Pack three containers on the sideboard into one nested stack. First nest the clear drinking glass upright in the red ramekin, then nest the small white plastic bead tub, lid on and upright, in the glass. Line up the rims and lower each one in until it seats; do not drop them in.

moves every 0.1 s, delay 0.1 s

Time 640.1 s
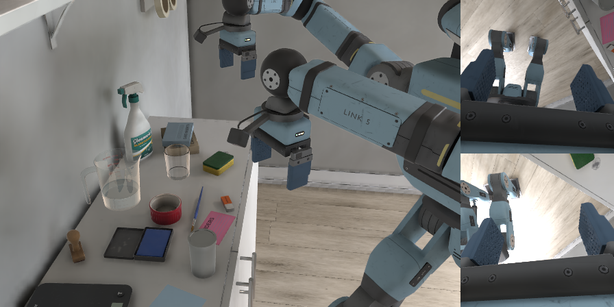C530 R504604537500600500449500586094e556577620 L520608421500600500448500586094e597576359

hold
R498502501500501500500
R492509505499504500500
R481521511498508500500
R470535516498513501500
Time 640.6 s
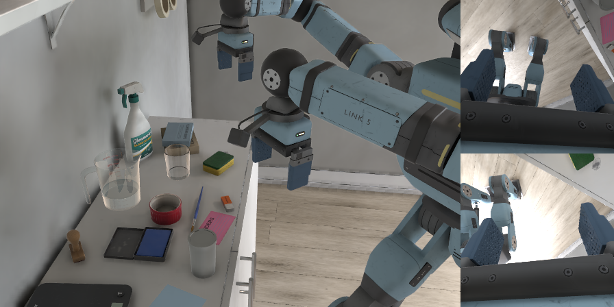C530 R500608540500600499454501589094e555582621 L520608421500600500448500586094e597576359

R464549520498517500500
R462560521499519500500e489549504
R464568518500519500500e488553501
R469571514501518500500e489550499
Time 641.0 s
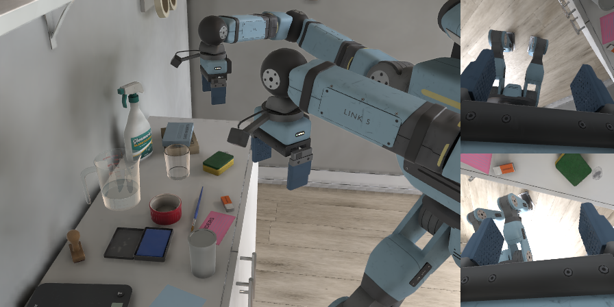C530 R484633548500600497480503598094e551602623 L520608421500600500448500586094e597576359

R476566510502515500500e491544496
R484555505502511500500e493535495
R491538502502507500500e495525495
R496519500e497512497
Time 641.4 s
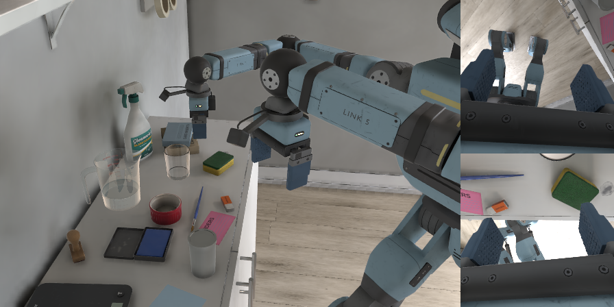C530 R476657551500600499497501600094e548618621 L520608421500600500448500586094e597576359

R499506500501501500500e499504499
hold
R500499500
hold
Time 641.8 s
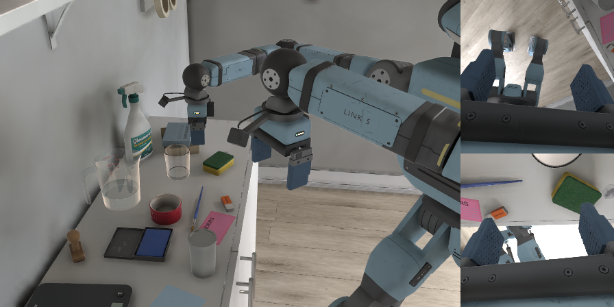C530 R476659551500600500498500600094e547619621 L520608421500600500448500586094e597576359

R497500502
R490501505
R481504509
R471508514
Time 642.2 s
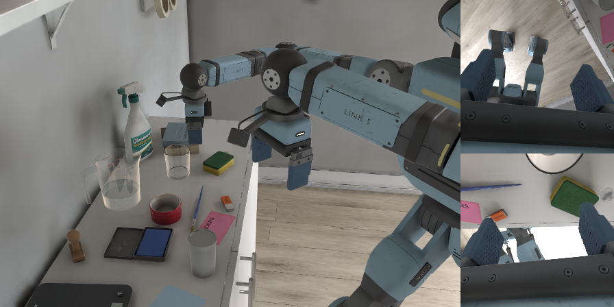C530 R471659553500600500498500600094e546624619 L520608421500600500448500586094e597576359

R467513517
R470519515
R477521511
R487519506
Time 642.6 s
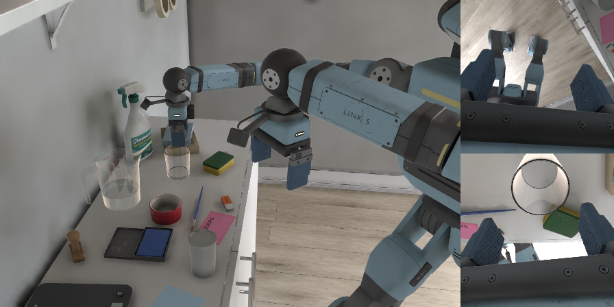C530 R458668560501600500498500600094e542634614 L520608421500600500448500586094e597576359

R495513503
R499506501
hold
hold
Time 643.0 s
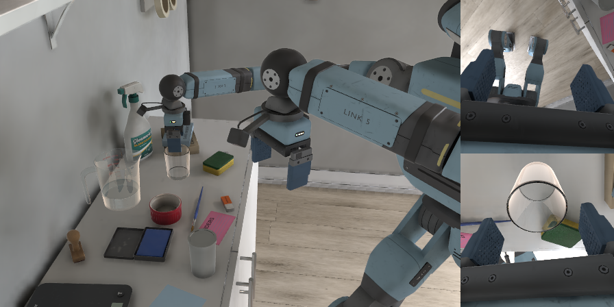C530 R457670560500600500498500600094e542635613 L520608421500600500448500586094e597576359

R501509500
R501517500
R500522500
R499522500
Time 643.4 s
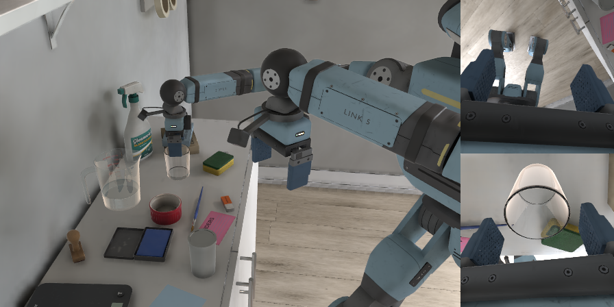C530 R458676560500600500498500600094e542636613 L520608421500600500448500586094e597576359

R500519500
R500514500
R500507500
hold
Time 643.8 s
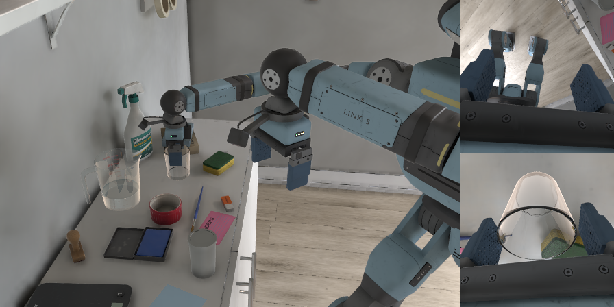C530 R458682560500600500498500600094e543638613 L520608421500600500448500586094e597576359

hold
R500500500500500500497
hold
hold
R500500500500500500497
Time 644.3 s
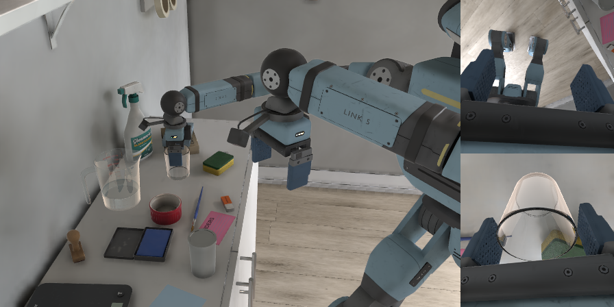C530 R458682560500600500498500600091e543638613 L520608421500600500448500586094e597576359

hold
R501500500500500500497
hold
R500500500500500500497
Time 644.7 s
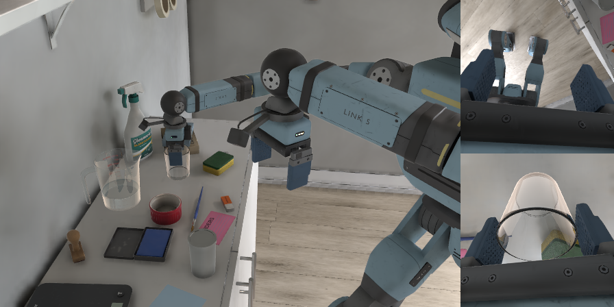C530 R458682560500600500498500600085e543638613 L520608421500600500448500586094e597576359

hold
R500500500500500500497
R500500500
R500500500500500500497
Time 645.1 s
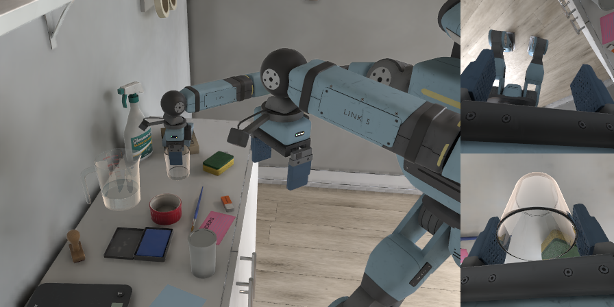C530 R458682560500600500498500600079e543638613 L520608421500600500448500586094e597576359

hold
hold
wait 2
R500491499
R500480496
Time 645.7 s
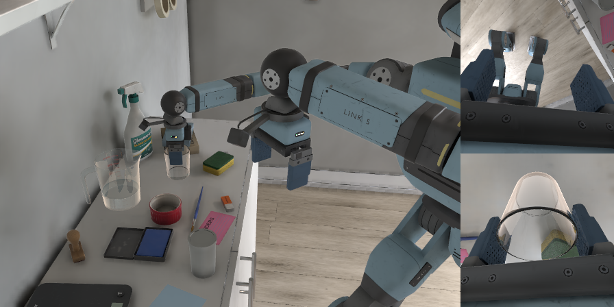C530 R458681560500600500498500600078e543638613 L520608421500600500448500586094e597576359

R499469486
R498463475
R497469463
R497479455e477512473
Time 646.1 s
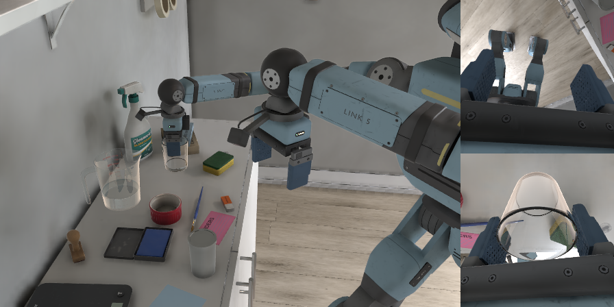C530 R457668550500600500498500600078e537640607 L520608421500600500448500586094e597576359

R497489450e476506472
R497493449e477505471
R497497448e478504469
R497500448e479503468
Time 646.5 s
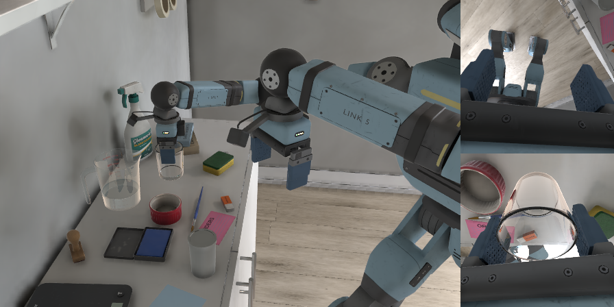C530 R455665525500600500498500600078e526643594 L520608421500600500448500586094e597576359

R497501451e481501470
R498503456e483499473
R498504467e488501478
R499504480
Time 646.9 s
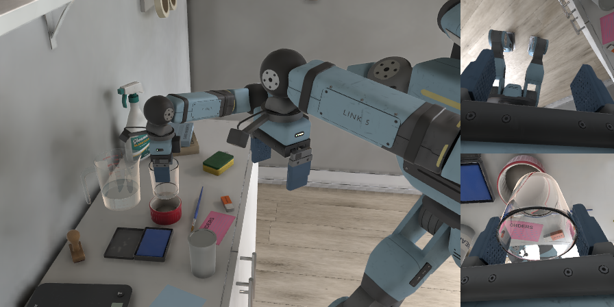C530 R454667508500600500498500600078e519643582 L520608421500600500448500586094e597576359

R500503491
hold
hold
hold
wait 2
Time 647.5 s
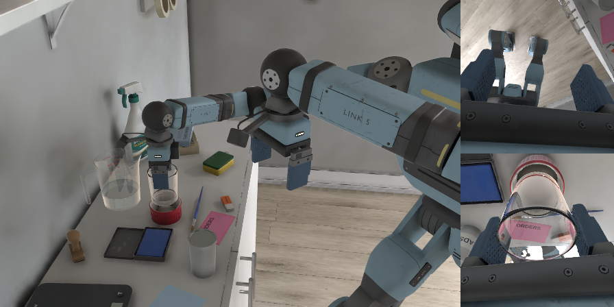C530 R454667507500600500498500600078e518644580 L520608421500600500448500586094e597576359

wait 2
R501506501
R501514501
R500519500
R500520500
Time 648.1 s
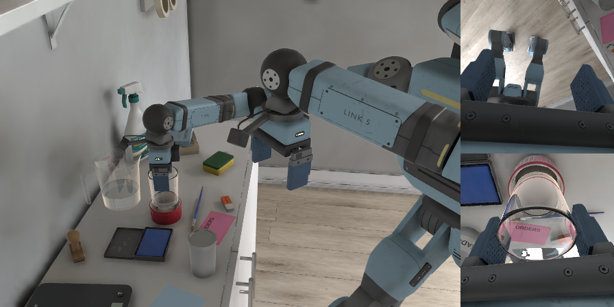C530 R454673507500600500498500600078e519645580 L520608421500600500448500586094e597576359

R500518500
R500515500
R501511500
R501506500
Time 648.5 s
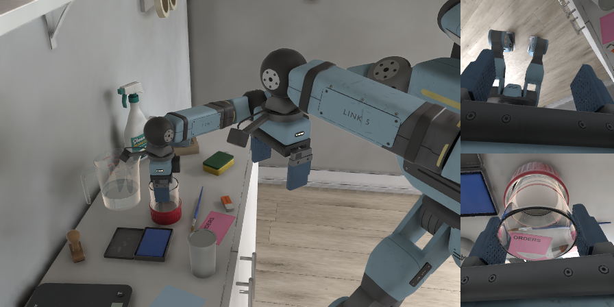C530 R454680507500600500498500600078e520647581 L520608421500600500448500586094e597576359

R500502500
hold
hold
hold
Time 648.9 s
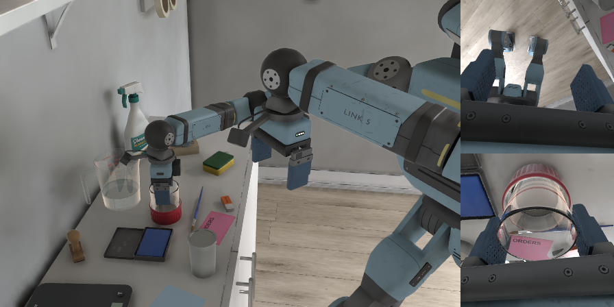C530 R454680507500600500498500600078e520648581 L520608421500600500448500586094e597576359

R500501500500500500516
hold
hold
hold
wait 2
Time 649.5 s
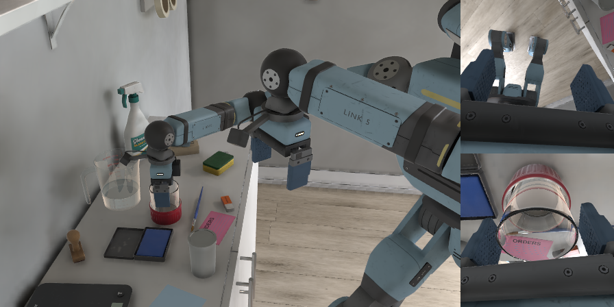C530 R454681507500600500498500600094e520648581 L520608421500600500448500586094e597576359

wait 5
R500500499
hold
hold
hold
R500491500
R500479500
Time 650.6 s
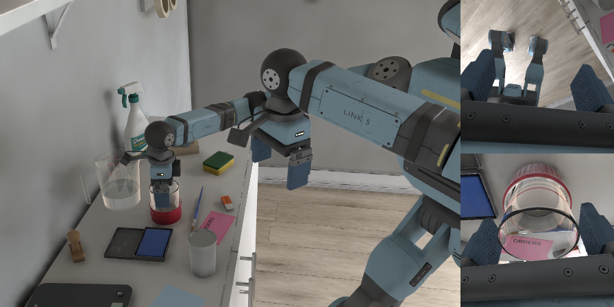C530 R454680506500600500498500600094e520647580 L520608421500600500448500586094e597576359

R502466496
R506460489
R513467475e490487489
R520481463e488484486
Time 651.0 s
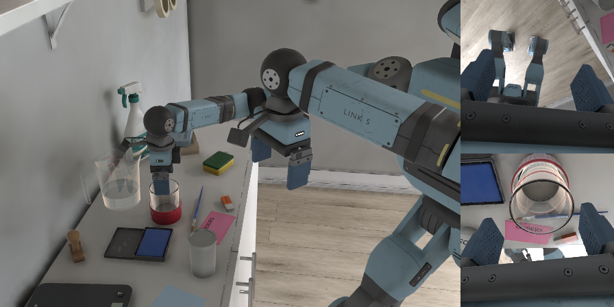C530 R457664501500600500498500600094e517642578 L520608421500600500448500586094e597576359

R524492457e489490482
R525498455500500500497e490497477
R525500454e489495475
R525500454e490496474
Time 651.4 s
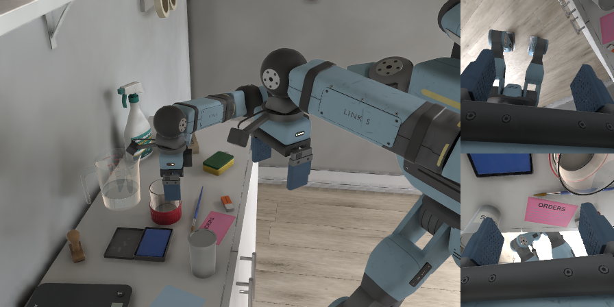C530 R467662484500600500498500600092e512639568 L520608421500600500448500586094e597576359

R525500454499500500497e491500470
R525501454e491496470
R523504457500500500497e492496470
R520507462
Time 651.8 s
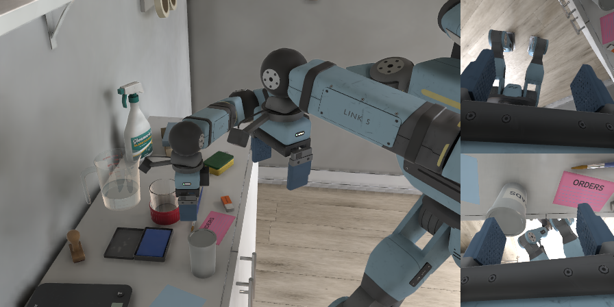C530 R477663464500600500498500600085e508637555 L520608421500600500448500586094e597576359

R514512474500500499497
R507514487
R502510496499500500500
hold
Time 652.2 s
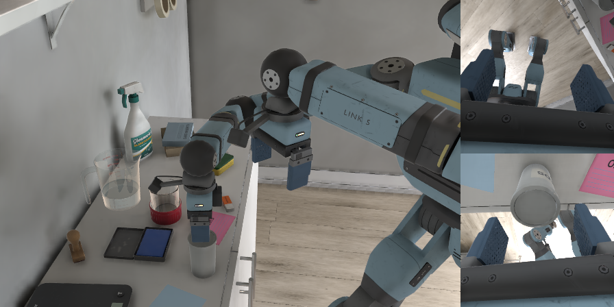C530 R482668454500600500498500600082e507640549 L520608421500600500448500586094e597576359

hold
hold
R500506500
R500512500
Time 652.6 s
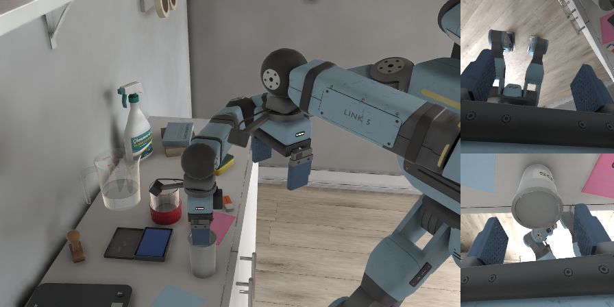C530 R483669454500600500498500600082e507640549 L520608421500600500448500586094e597576359

R500516500
R500516500
R500514500
R500510500
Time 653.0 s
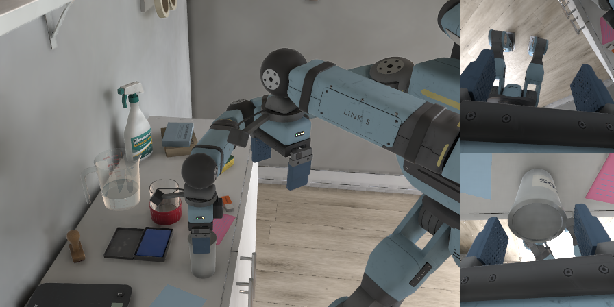C530 R482676454500600500498500600082e508643550 L520608421500600500448500586094e597576359

R500505500
hold
hold
R500500500500500500497
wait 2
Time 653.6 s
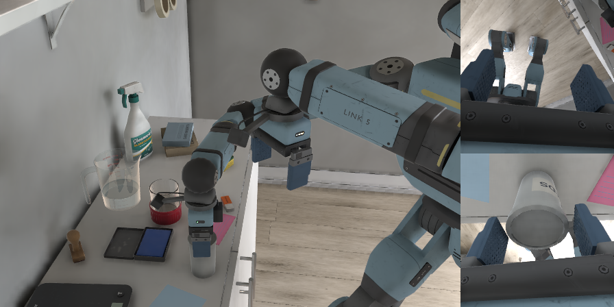C530 R482677454500600500498500600082e508643550 L520608421500600500448500586094e597576359

R500500500500500500497
hold
R500500500500500500497
hold
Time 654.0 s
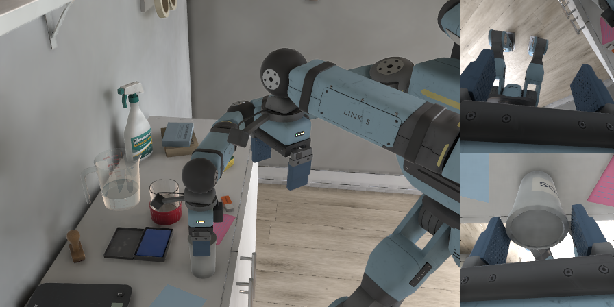C530 R482677454500600500498500600073e508643550 L520608421500600500448500586094e597576359

R500500500500500500497
hold
R500500500500500500497
hold
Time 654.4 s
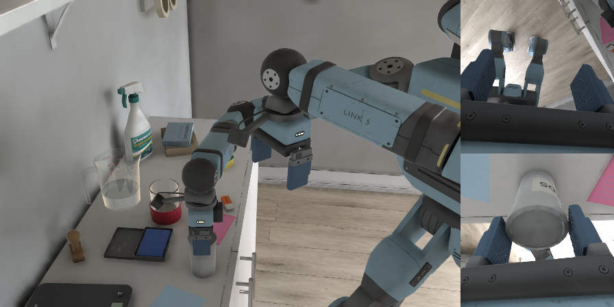C530 R482677454500600500498500600067e508643550 L520608421500600500448500586094e597576359

R500500500500500500497
hold
hold
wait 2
R500489500
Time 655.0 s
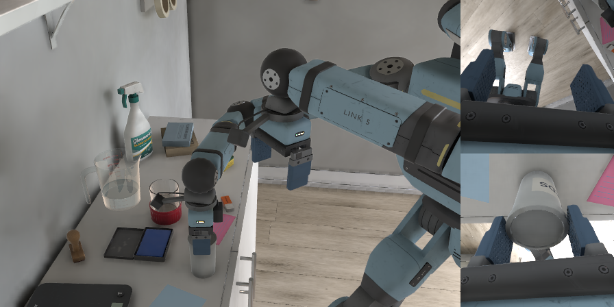C530 R483677454500600500498500600067e508643550 L520608421500600500448500586094e597576359

R499477501
R498463504
R496454508e494475505
R491452517e494467513
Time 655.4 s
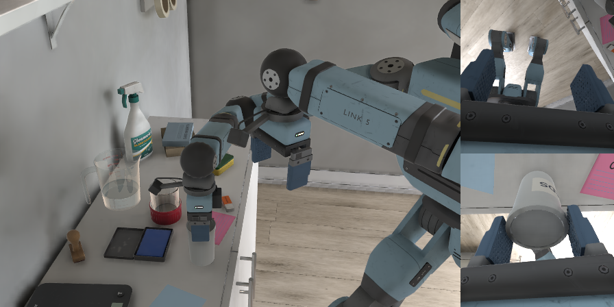C530 R481662456500600500498500600067e507636551 L520608421500600500448500586094e597576359

R486457527e496463521
R481467536e500468528
R477477542e505480533
R474488546e508489534
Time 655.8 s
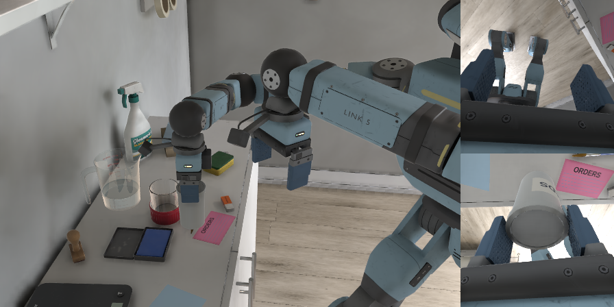C530 R472647473500600500498500600067e507623562 L520608421500600500448500586094e597576359

R473495548
R474499548
R475501548
R475502546
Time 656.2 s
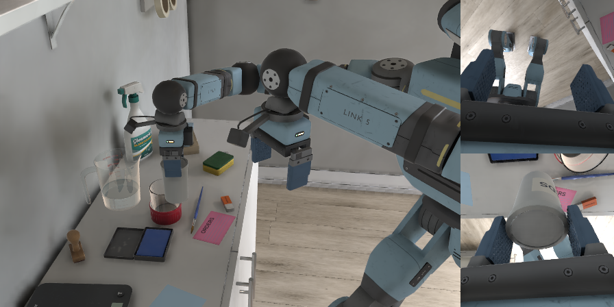C530 R461646494500600500498500600067e511621576 L520608421500600500448500586094e597576359

R477503542
R483505532
R489506520
R495504509
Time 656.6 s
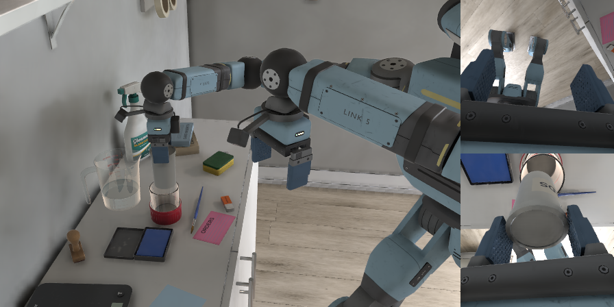C530 R455648506500600500498500600067e515621584 L520608421500600500448500586094e597576359

R499501502
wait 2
R500500500
R500501500
R500508500
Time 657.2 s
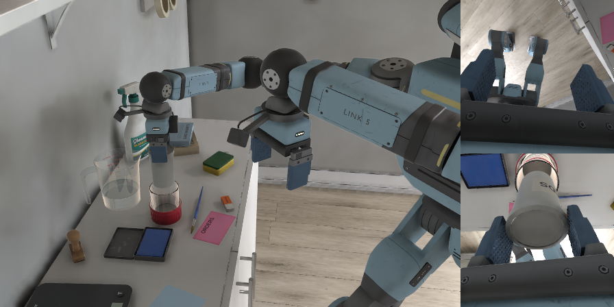C530 R454649507500600500498500600067e515621584 L520608421500600500448500586094e597576359

R500515500
R500520500
R500523500
R500525500
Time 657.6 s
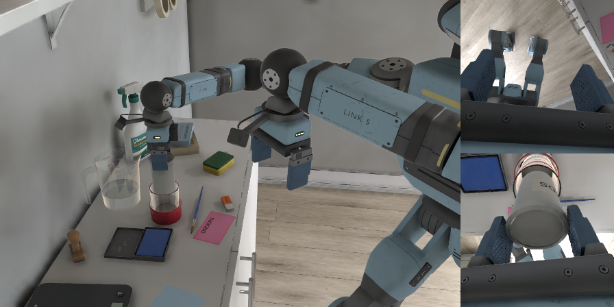C530 R454658507500600500498500600067e516624585 L520608421500600500448500586094e597576359

R500525500
R500524500
R500522500
R500518500
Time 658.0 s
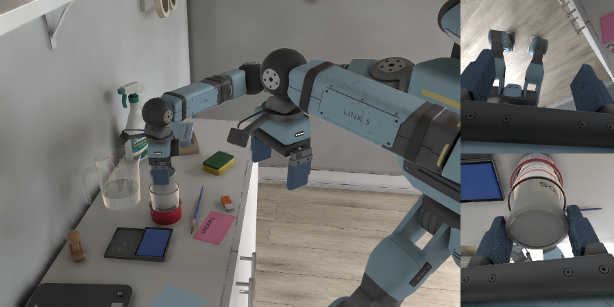C530 R454668507500600500498500600067e516627585 L520608421500600500448500586094e597576359

R500513500
R500509500
R500506500
hold
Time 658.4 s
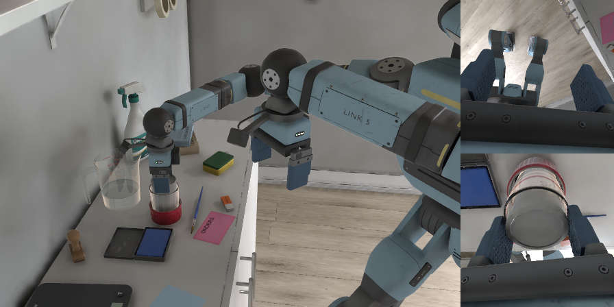C530 R454672507500600500498500600067e517628585 L520608421500600500448500586094e597576359

hold
hold
R500501500500500500527
hold
R500501500
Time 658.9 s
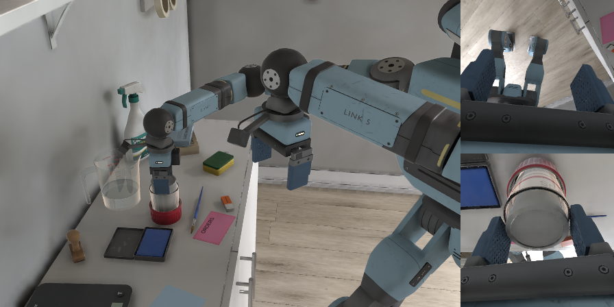C530 R454672507500600500498500600094e517628585 L520608421500600500448500586094e597576359

hold
R500494500
R500484500
R505472500
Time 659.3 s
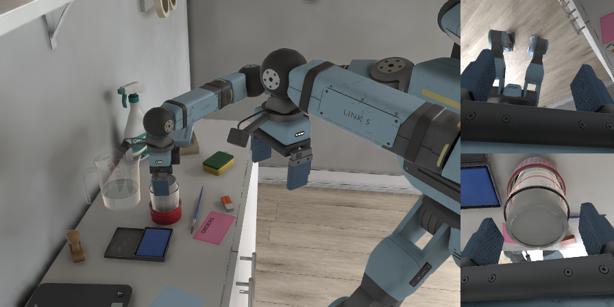C530 R454668507500600500498500600094e516627585 L520608421500600500448500586094e597576359

R514460500
R524457500
R533464501
R534474501
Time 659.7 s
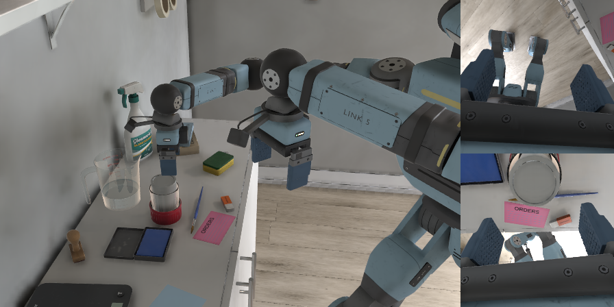C530 R466651507499600500498500600094e518622590 L520608421500600500448500586094e597576359

R526483501
R515491500
R506497500
hold
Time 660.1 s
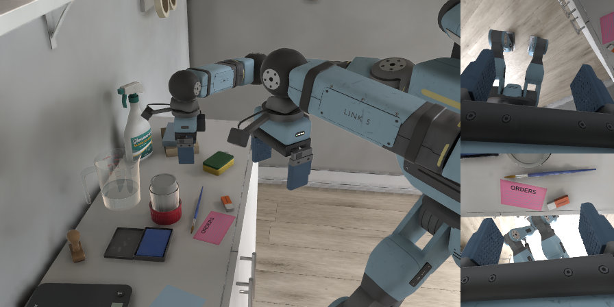C530 R472647507500600500498500600094e520621593 L520608421500600500448500586094e597576359

hold
hold
R500500500
hold
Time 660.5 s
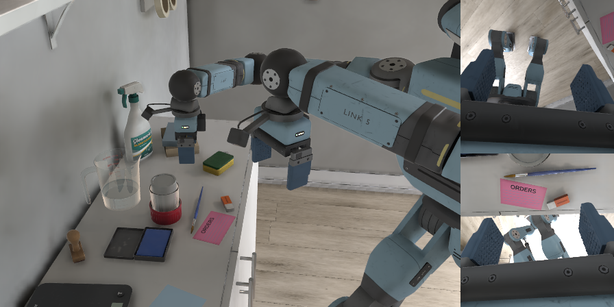C530 R472647507500600500498500600094e520621593 L520608421500600500448500586094e597576359

hold
hold
hold
hold
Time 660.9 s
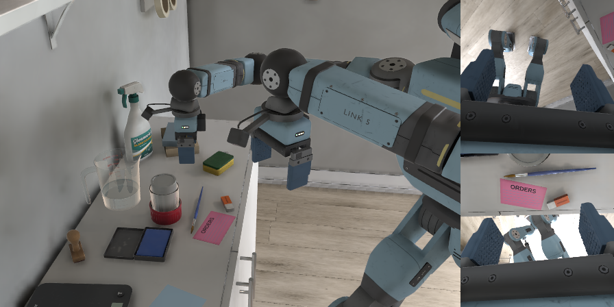C530 R472647507500600500498500600094e520621593 L520608421500600500448500586094e597576359

done
